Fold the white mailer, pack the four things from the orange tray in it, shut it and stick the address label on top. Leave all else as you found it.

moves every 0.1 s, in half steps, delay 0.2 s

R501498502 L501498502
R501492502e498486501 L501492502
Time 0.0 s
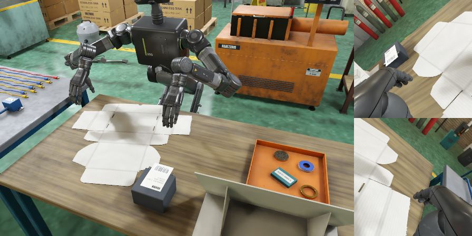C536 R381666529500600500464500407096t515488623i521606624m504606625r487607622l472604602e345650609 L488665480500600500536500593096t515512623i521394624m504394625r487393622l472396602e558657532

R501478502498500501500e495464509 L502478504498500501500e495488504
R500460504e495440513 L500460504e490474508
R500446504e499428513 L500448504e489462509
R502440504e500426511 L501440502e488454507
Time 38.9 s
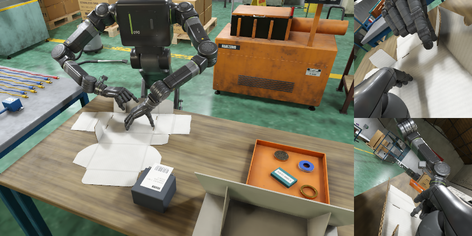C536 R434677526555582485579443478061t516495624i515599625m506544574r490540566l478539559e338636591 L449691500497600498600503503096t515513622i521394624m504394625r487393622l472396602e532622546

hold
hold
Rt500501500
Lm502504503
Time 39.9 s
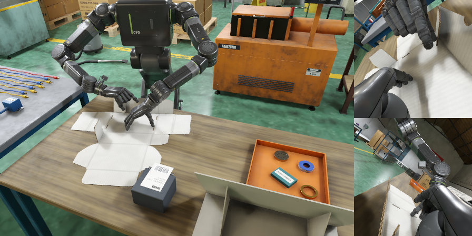C536 R434677526555582485579443478061t515495624i515599625m506544574r490540566l478539559e338636591 L450691500497600498600503503096t515512622i521394624m504393625r487393622l472396602e532622546

Lt503495502m501505502
hold
hold
Lt503494501
hold
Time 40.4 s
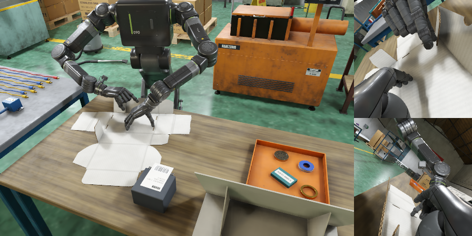C536 R434677526555582485579443478061t515495624i515599625m506544574r490540566l478539559e338636591 L449691500497600498600503503096t515513622i521394624m504394625r487393622l472396602e532622546

hold
hold
Rt502500501
hold
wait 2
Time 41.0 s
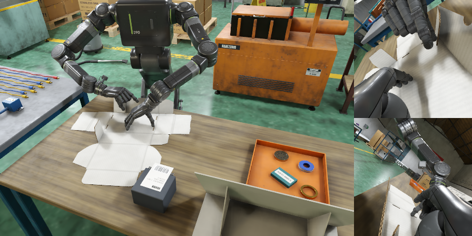C536 R434677526555582485579443478061t516495625i515599625m506544574r490540566l478539559e338636591 L450691500497600498600503503096t515512622i521394624m504393625r487393622l472396602e532622546

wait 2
Rt500500499 Lm501506501
R498500496i500498500
R486502477t499506500i500492500
R472500457t500509499i500489495
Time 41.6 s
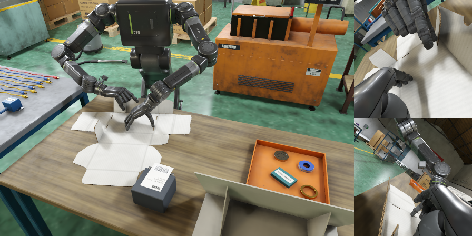C536 R434677526555582485579443478061t515495624i515598626m506544574r490540566l478539559e338636591 L450691500498600498600502503096t515513622i521394624m504393625r487393622l472396602e532622546

R454500452t500512493i500489491
R439500456t500512487i501489484 Lm501506503
R429500473t500510485i500496492e490490506
R425502490t500504491i500497493e478484515
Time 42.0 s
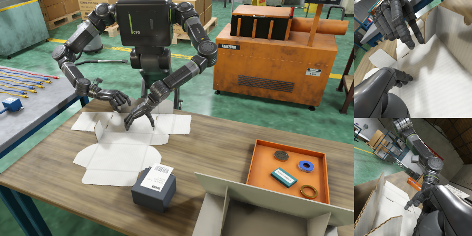C536 R425677517555582485579443478038t515509618i515582616m506544574r490540566l478539559e339637590 L450691500498600498600502503096t515513622i521394624m504393624r487393622l472396602e532622546

R420506496503504507500t500502498i500498498e473478519
R419512492506510515500t500503501i501495498m500500498r500500498l500500499
R417512488508512519500t500500499i500500499m500499500r500499500l501500500
R418514490508512520500t500500498m500500501 Lm501507503
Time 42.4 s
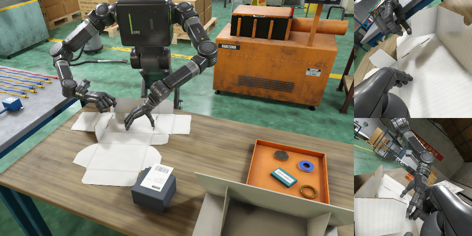C536 R408678515551585484581447475031t515515610i516578610m506544574r490541566l478539559e334633594 L450691500497600498600503503096t515513622i521394624m504393625r487393622l472396602e532622546

R418514490506512521500m500500501r500500501l500500501
R421514491506514521500i500501500e478468509
R427518491508514520500e482468503
R437520489511512521500
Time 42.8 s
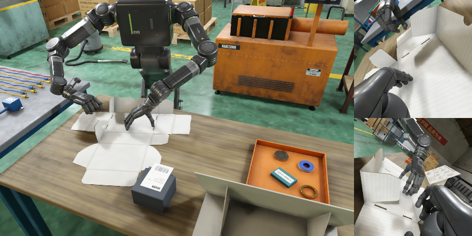C536 R390682513536592485585461465031t515515608i516579609m506544575r490540566l479539560e329627596 L450691500497600498600503503096t515513622i521394624m504393625r487393622l472396602e532622546

R444522490514512523500
R444522490514512523500
R444522490512512523500
R447522491511512521500
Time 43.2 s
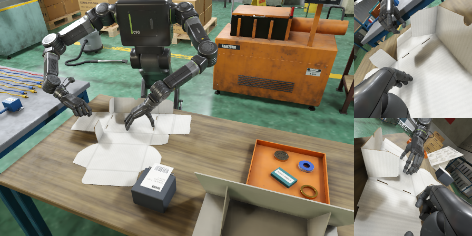C536 R377686512520597490586478454031t515515608i516579609m506544575r490540566l478539560e327622595 L450691500497600498600503503096t515513622i521394624m504393625r487393622l472396602e532622546

R465528493508508514500
R486538497503504507500
R502536499
R504526498
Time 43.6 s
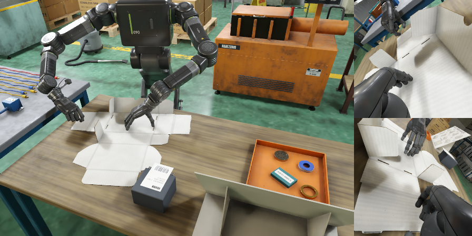C536 R369693511509599494585489448031t515515608i516579609m506544575r490540566l478539560e328622594 L450691500497600498600503503096t515513622i521394624m504393625r487393622l472396602e532622546

R505512496
R510512498t500499501
R522510495 Lm501507502
R533510495
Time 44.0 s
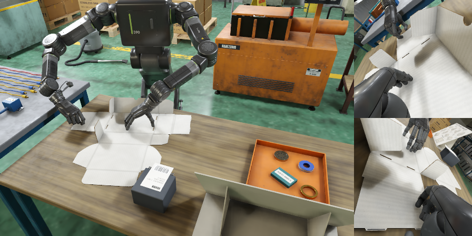C536 R369695511508599494585490448031t515515607i516579609m506544575r490540566l478539560e329623593 L450691500497600498600503503096t515513622i521394624m504393625r487393622l472396602e532622546

R527510498
Rt502500501
R516504498t504501501
R514494498t504502501
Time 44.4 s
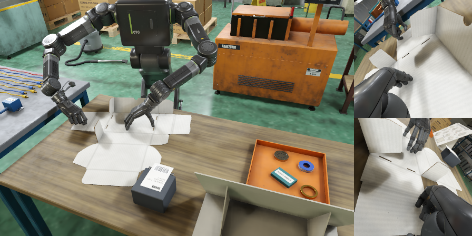C536 R371694510507600494585491448034t513512608i516579609m506544575r490540566l478539560e329622593 L449691500497600498600503502096t515513622i521394624m503394625r487393622l472396602e532622546

R513486499t505503501e496490500
R510480498
R513474499t506505498
R517470500501500497500
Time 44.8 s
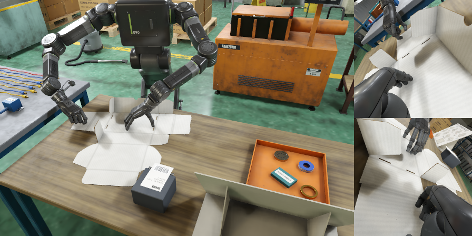C536 R372692510508600494585490448035t513511610i516579609m506544575r490540566l478539560e328621593 L449691500497600498600503502096t515513622i521394624m504394625r487393622l472396602e532622546

R523468497t506506497 Lm501506502
R529468497t506506497
R536468498501496497500t506506497
R543468500501490497500t506507497
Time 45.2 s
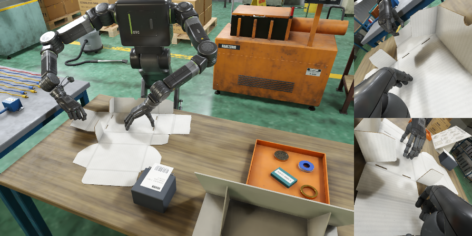C536 R373686510508600494585490448034t514512609i516579609m506544575r490540566l478539560e327618593 L449691500497600498600503502096t515513622i521394624m504394625r487393622l472396602e532622546

R552470500501484497500
R558476500501478497500t506506498
R565486501501472497500
R568494503501470497500t505502500e522504465
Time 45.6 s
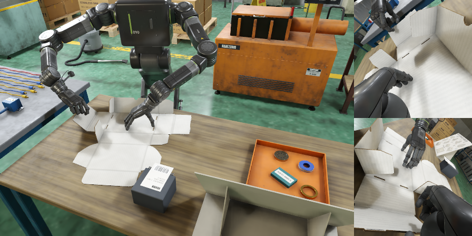C536 R380678510509600495590490458029t516517607i516579609m506544575r490540566l478539560e328616590 L449691500497600498600503503096t515513622i521394624m504394625r487393622l472396602e532622546

R567504505502468499500t504500501e526506463
R562508505502470499500t503498502e529510465
R541500500499480498500t500499501
Rt499499501
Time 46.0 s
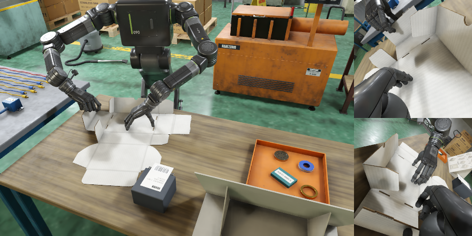C536 R394677511510600498598490481030t520517607i516579609m506544575r490540566l478539560e334617582 L450691500497600498600503503096t515513622i521394624m504393625r487393622l472396602e532622546

R504500498t498499501
Rt497499501 Lm501506503
Rt497500501
Rt497500500
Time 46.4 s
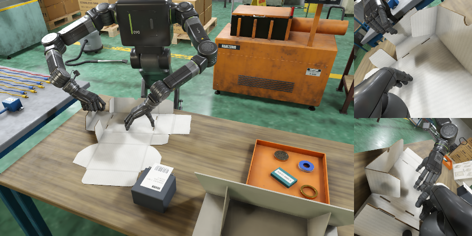C536 R395677511510599498598490482032t518514609i516579609m506544575r490540566l478539560e335617581 L450691500497600498600503503096t515513622i521394624m504393625r487393622l472396602e532622546

hold
Rt498501500
hold
Rt498501500
R501500497
hold
R497506499501500502500t500499500i501495499
R491516499502500506500 Lm500506502
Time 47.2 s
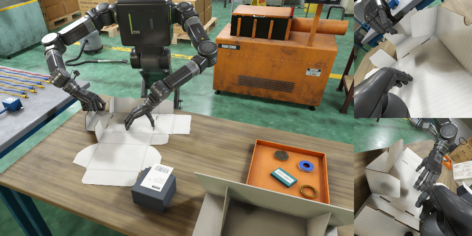C536 R395677511510599498598490482032t515514609i516579609m506544575r490540566l478539560e334617581 L450691500497600498600503503096t515513622i521394624m504393625r487393622l472396602e532622546

R487520501502500506500
R489514500t500501500i500495500
R489510500501500502500t500501500i500495500
R491508499i500495500
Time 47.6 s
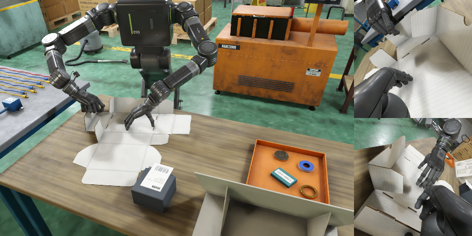C536 R393680512507600499598493482030t515514609i517573608m506544575r490540566l478539560e335618582 L450691500497600498600503502096t515513622i521394624m504394625r487393622l472396602e532622546

R492506501i501495500
R494504500i501495500
R493504499i501495500 Lm501506502
R493504499i501495500
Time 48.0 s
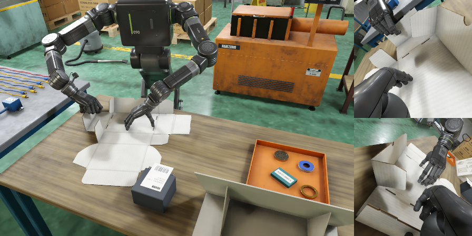C536 R391681512507600499598493482026t515514609i518567608m506544574r490540566l478539560e334618582 L450691500497600498600503502096t515513622i521394624m504394625r487393622l472396602e532622546

R494502500i500495500
R494502500i500495500
R491502499i500495500
R491502499t501500500i501495499
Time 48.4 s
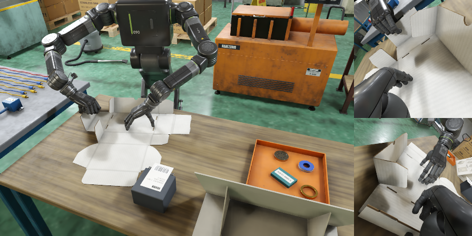C536 R389682512507600499598493482023t515514609i518561608m506543574r490540566l478539560e334619583 L450691500497600498600503502096t515513622i521394624m504393625r487393622l472396602e532622546

R494502500i501494499
R494502500i500495500
R493500499i500495500
R491500499t500501500i500500499
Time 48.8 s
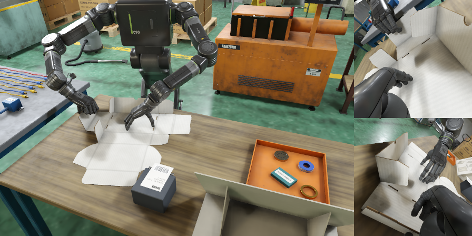C536 R387682512507600499598493482020t515514609i519554608m506543574r490540566l478539560e333619584 L450691500497600498600503503096t515513622i521394624m504393625r487393622l472396602e532622546

Rt500506500i501497497m500500498r500500498l501500498
Rt500510499i501494495m500500497r500500497l501500497
R502496499t501512498i502492495m500500497r500500497
R502490499m500500497r500500497l500500497
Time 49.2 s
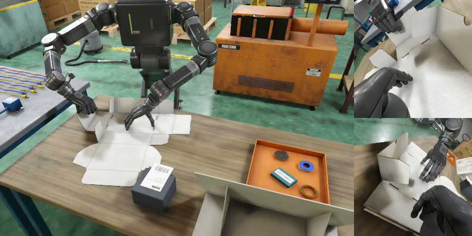C536 R386682513507600499598493482013t515519609i520550605m506543572r490540565l479539558e333619584 L450691500497600498600503502096t515513622i521394624m504394625r487393622l472396602e532622546

R503482497t502511494i502491497m500500497r500500497
R506474498t502511495i501492498m500500497r500500497l500500498
R510466498t502511495m500500497r500500497l501501498
R516460496m500500497r500500497l501501498e496478495
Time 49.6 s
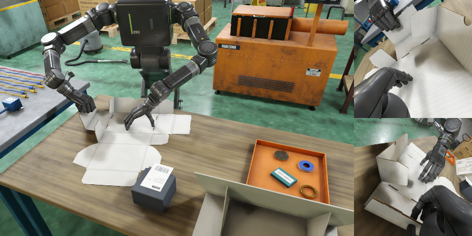C536 R386678513506600499598493482000t517529607i521543602m506543568r490541562l479539555e332617584 L450691500497600498600503502096t515513622i521394624m504394625r487393622l472396602e532622546

R522456495i502493495m500500497r500501497l500501498
R527454493i502492493m500500497r499501497l500500498
R534456493t501507492m500500497l500501498
R540460492
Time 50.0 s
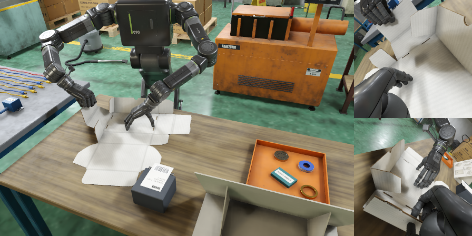C536 R390670512506600499598493482000t517531609i520545605m506544565r490542558l479541552e332613583 L450691500497600498600503503096t515513622i521394624m504394625r487393622l472396602e532622546

R545466493m500500498r500501499l500501499
R546472492
R545478493
R540482492
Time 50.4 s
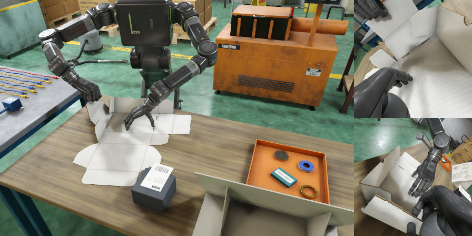C536 R399663512506600499598493482000t517531609i520545605m506545562r490542556l478542551e334611580 L450691500497600498600503503096t515513622i521394624m504394625r487393622l472396602e532622546

R528488495
R514494497 Lm500507502
R487502499
R453514502e482500520
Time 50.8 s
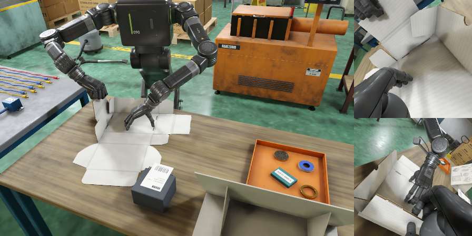C536 R405661511506600499598493482000t517531609i520546605m506545562r490542556l478542551e336611577 L450691500497600498600503503096t515513622i521394624m504394625r487393622l472396602e532622546

R433528506t501506494r500501499e477504529
R433540506e483510526
R451538503
hold
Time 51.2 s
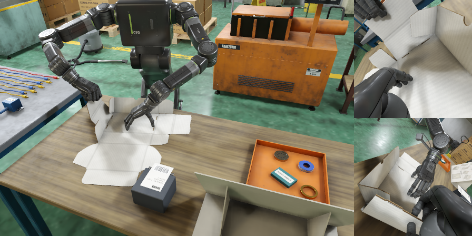C536 R394666512507600498598493482000t517531608i520546605m506545562r490543556l478542551e332612582 L450691500497600498600503502096t515513622i521394624m504393625r487393622l472396602e532622546

R495506498
hold
Lm501507503
hold
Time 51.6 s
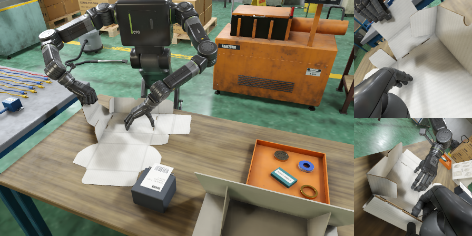C536 R391669512507600499598493482000t517531608i520546605m506545562r490543556l478542551e332613583 L450691500497600498600503502096t515513622i521394624m504394625r487393622l472396602e532622546

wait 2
Rt501506493
Rt501503498i500496501m500499503
Rt501495508i498513516m499498520r500494508l501497503
Rt498476516i497540523m498517550r499498538l503493521
Rt494465514i500550516m498550557r496534563l501507547
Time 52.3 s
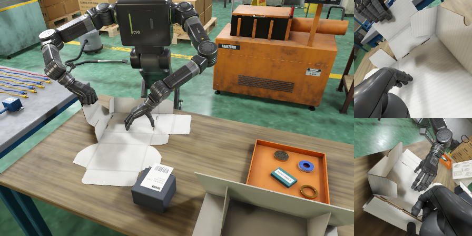C536 R391668512507600498598493482000t517530610i520547611m506542568r490541557l479541551e332613583 L450691500497600498600503502096t515513622i521394624m504394625r487393622l472396602e532622546

R502502499t500466506i502543502m499562538r496561555l495545552
Rt501482500r499559525l490565530
Rt502490498i501510497m500519500l494551504
Rm500506500r501514498 Lm501506502
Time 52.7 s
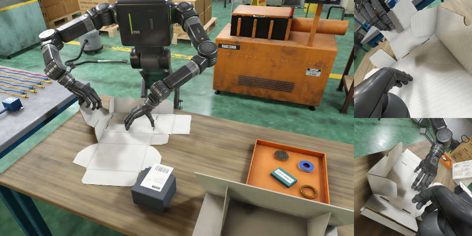C536 R391669512507600499598493482094t516492624i521602625m504600625r487591624l475578610e332613583 L450691500497600498600503502096t515513622i521394624m504394625r487393622l472396602e532622546

Rt499497499r500508499l500508496
Rl499508496
Rl499506497
Ri500500501l500503498
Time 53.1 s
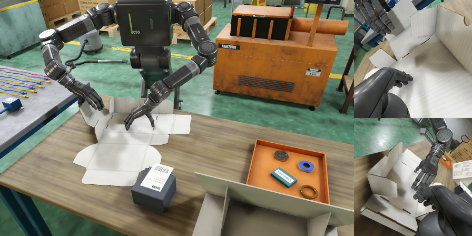C536 R391669512507600499598493482096t515488623i521605624m504606625r488606622l472601604e332613583 L450691500497600498600503503096t515513622i521394624m504394625r487393622l472396602e532622546

hold
hold
Rl499502499
Ri500502499
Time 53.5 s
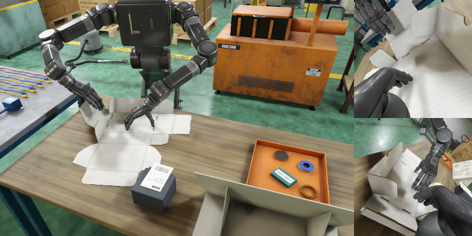C536 R391669512507600499598493482096t515488623i521604625m504606625r488606622l473602604e332613583 L450691500497600498600503503096t515513622i521394624m504394625r487393622l472396602e532622546

hold
hold
hold
hold
hold
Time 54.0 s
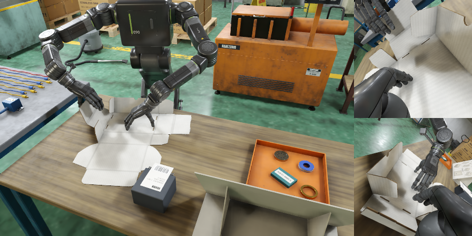C536 R391669512507600499598493482096t515488623i521602625m504606625r488606622l472604602e332613583 L450691500497600498600503503096t515513622i521394624m504394625r487393622l472396602e532622546

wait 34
R501456497 L506526509504500494500
R507420495 L504518505504498494500
R533434485499502503500 L503508503t503495501
R565478474502504506500e529484456 L504494500503498497500m501507502e497486493
R583502466503506507500 L508468499
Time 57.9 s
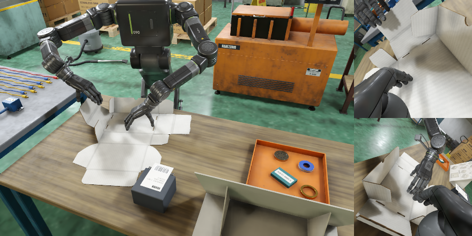C536 R393658511506600498598494481096t515488623i521602625m504606625r488606622l472604602e332609581 L450691500498600499600502503096t517509622i521394624m505394626r487393622l472396602e532622546

R584506468501506508500 L514436497501498497500t498502501
R583516477 L515410500t497503501m499496499
R580526485499502503500 L519404499m499494498
R575540489 L530412488500498500500t499502499e526456500
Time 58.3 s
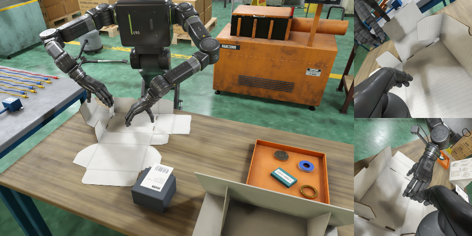C536 R411660504501600500597499478096t515488623i521602625m504606625r488606622l472604602e342608570 L452679499499600500600501505096t516510624i521394624m505399627r487393622l472396602e536615545

R565550491 L541426473500498504500e525466503
R542560496 L555460454500496506500
R515564500 L566494439501494508500
R501564502e511526500 L567514432500492511500
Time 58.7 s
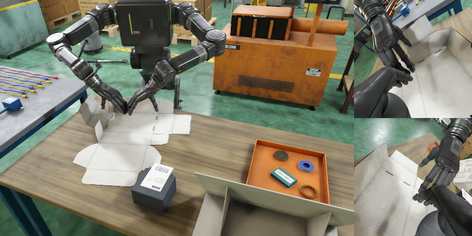C536 R424670502501600500597499477096t515488623i521602625m504606625r488606622l472604602e351614565 L460665494496600499600504506096t515512623i521394624m505394625r487393622l472396602e542608546

R499564503 L562516436498492512500
R499562503 L539512463
R499562503 L514504488
R499548503
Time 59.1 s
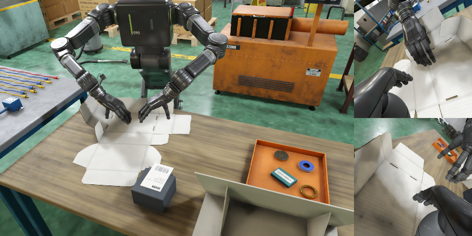C536 R424684502501600500597499477096t515488623i521602625m504606625r488606622l472604602e353620565 L472668481489599499599511511096t515512623i521394624m505394625r487393622l472396602e542613547

R499534503
R499524503
R497526503m499501500
R497534503
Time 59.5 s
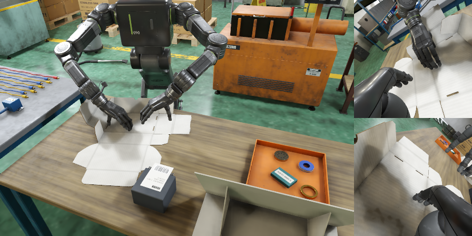C536 R424691502502600499597497477096t515488623i521603625m505606625r488606622l472604602e355624566 L472668481490599499599510511096t515512623i521394624m505394625r487393622l472396602e542613546

R497538503m498501501
R496540506t500502501
R494540507505500507500i501505499m497502502
Rt500504501i501505498
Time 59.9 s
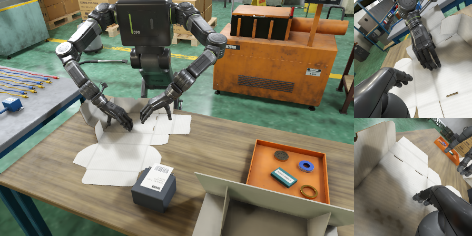C536 R425691502503600498597496477096t515485622i521602625m506604624r488606622l472604602e356625566 L472668482490599498599510511096t515512623i521394624m505394625r487393622l472396602e541613546

R493540505t501504501m497503502
Ri500501500m496503502
Rt501505502i500499501
Rt501506502m496504503
